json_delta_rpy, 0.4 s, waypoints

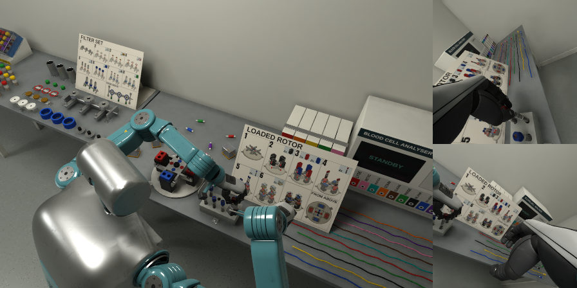R 399 -371 311, 0 0 -100, 100 0 0, 51, tips 15 14 124, 21 79 125, 4 80 125. L 466 -162 144, 0 0 -100, -74 67 0, 5, tips 16 -37 124, 20 -55 125, 3 -60 126. Base. Camera 2 -539 1092, 48 48 -74, 70 -71 0

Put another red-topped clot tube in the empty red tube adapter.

{"right": {"position": {"x": -0.3, "y": -0.1, "z": -0.2}, "thumb": {"thumb_x": 0.1, "thumb_y": -0.1, "thumb_z": 0.0}, "index": {"index_x": 0.3, "index_y": 0.3, "index_z": 0.0}, "middle": {"middle_x": 0.0, "middle_y": 0.5, "middle_z": 0.0}}, "left": {"position": {"x": -3.6, "y": 33.9, "z": 88.7}, "rotation": {"roll": 0.0, "pitch": -0.1, "yaw": -2.4}, "grip": 0.00, "thumb": {"thumb_x": -0.2, "thumb_y": -10.1, "thumb_z": -3.1}, "index": {"index_x": -0.3, "index_y": 4.1, "index_z": -1.6}, "middle": {"middle_x": 0.6, "middle_y": 6.2, "middle_z": -2.3}}, "base": {"forward": 0.0, "left": 0.1, "turn_left": 0.0}}
